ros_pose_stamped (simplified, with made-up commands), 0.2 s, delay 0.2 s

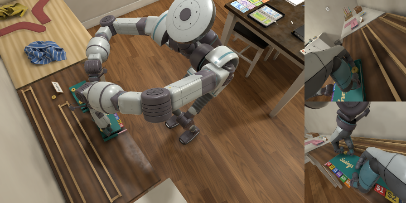R 645 -118 23, -18 62 -77, 96 29 1, 6, tips 27 40 132, 26 77 134, 9 54 91. L 718 4 25, 0 1 -100, 13 -99 -1, 11, tips 24 -34 133, 26 -77 135, 8 -54 92. Camera 874 633 1218, -34 -43 -83, -80 60 1
right_pose: {position: {x: 0.6447, y: -0.1180, z: 0.0228}, orientation: {x: -0.557, y: -0.757, z: -0.209, w: 0.271}}
right_gripper: {position: 0.0058}
right_thumb: {thumb_x: 0.0269, thumb_y: 0.0398, thumb_z: 0.1322}
right_index: {index_x: 0.0265, index_y: 0.0775, index_z: 0.1340}
right_middle: {middle_x: 0.0089, middle_y: 0.0544, middle_z: 0.0912}
left_pose: {position: {x: 0.7183, y: 0.0041, z: 0.0247}, orientation: {x: -0.998, y: -0.067, z: -0.001, w: 0.003}}
left_gripper: {position: 0.0115}
left_thumb: {thumb_x: 0.0243, thumb_y: -0.0338, thumb_z: 0.1327}
left_index: {index_x: 0.0264, index_y: -0.0768, index_z: 0.1351}
left_middle: {middle_x: 0.0081, middle_y: -0.0545, middle_z: 0.0923}

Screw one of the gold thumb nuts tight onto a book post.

right_pose: {position: {x: 0.6445, y: -0.1174, z: 0.0163}, orientation: {x: -0.556, y: -0.758, z: -0.207, w: 0.272}}
right_gripper: {position: 0.0073}
right_thumb: {thumb_x: 0.0244, thumb_y: 0.0386, thumb_z: 0.1333}
right_index: {index_x: 0.0261, index_y: 0.0783, index_z: 0.1348}
right_middle: {middle_x: 0.0089, middle_y: 0.0545, middle_z: 0.0910}
left_pose: {position: {x: 0.7199, y: 0.0079, z: 0.0241}, orientation: {x: -0.960, y: 0.280, z: -0.003, w: 0.004}}
left_gripper: {position: 0.0000}
left_thumb: {thumb_x: 0.0264, thumb_y: -0.0541, thumb_z: 0.1247}
left_index: {index_x: 0.0300, index_y: -0.0585, index_z: 0.1254}
left_middle: {middle_x: 0.0089, middle_y: -0.0545, middle_z: 0.0856}
